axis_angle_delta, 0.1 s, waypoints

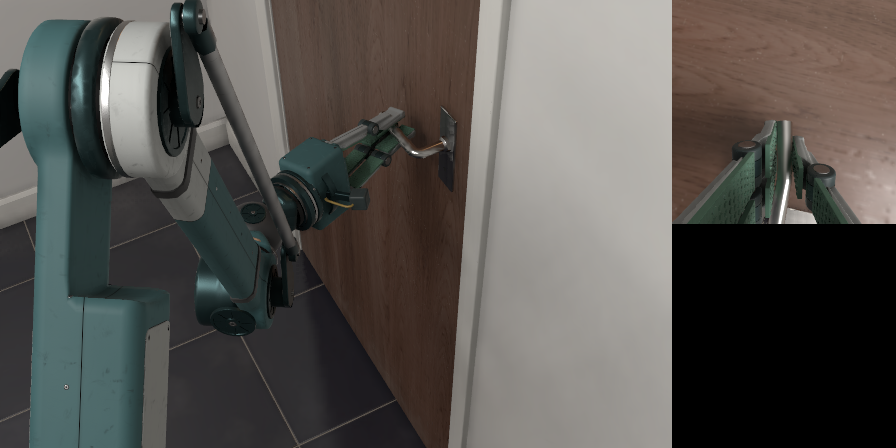R 1025 40 1014, 92 -38 -7, 14 15 98, 16. Camera -19 -280 2034, 61 25 -75, 32 -95 -5

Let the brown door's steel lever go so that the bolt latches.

position: 0.2 -0.1 0.3; rotation: 0.58 -0.81 0.00 2.7; gripper: 0.0
